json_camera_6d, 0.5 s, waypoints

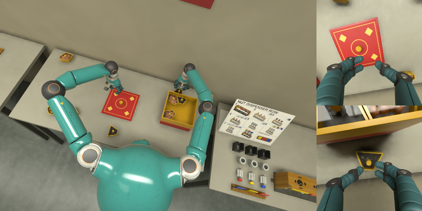R 164 -130 1361, -14 43 89, -93 -36 3, 26, tips 0 -22 145, 12 21 146, -12 20 146. L -280 -102 1182, -14 42 90, -86 -51 11, 26, tips 0 22 146, 12 -21 146, -12 -21 147. Base. Camera 1208, 14 -42 -89
{"right": {"position": [0.164, -0.130, 1.361], "rotation": [-0.334, 0.830, -0.446, -0.932, -0.360, 0.027], "gripper": 0.026, "thumb": [0.000, -0.022, 0.145], "index": [0.012, 0.021, 0.146], "middle": [-0.012, 0.020, 0.146]}, "left": {"position": [-0.280, -0.102, 1.182], "rotation": [-0.499, 0.754, -0.427, -0.856, -0.507, 0.105], "gripper": 0.026, "thumb": [0.000, 0.022, 0.146], "index": [0.012, -0.021, 0.146], "middle": [-0.012, -0.021, 0.147]}, "base": [0.000, 0.000, 0.000]}

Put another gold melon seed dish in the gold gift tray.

{"right": {"position": [0.164, -0.126, 1.366], "rotation": [-0.334, 0.831, -0.445, -0.932, -0.361, 0.027], "gripper": 0.017, "thumb": [0.000, -0.017, 0.145], "index": [0.012, 0.017, 0.146], "middle": [-0.012, 0.016, 0.146]}, "left": {"position": [-0.280, -0.102, 1.182], "rotation": [-0.499, 0.754, -0.427, -0.856, -0.506, 0.106], "gripper": 0.026, "thumb": [0.000, 0.023, 0.146], "index": [0.012, -0.021, 0.146], "middle": [-0.012, -0.021, 0.146]}, "base": [0.000, 0.000, 0.000]}
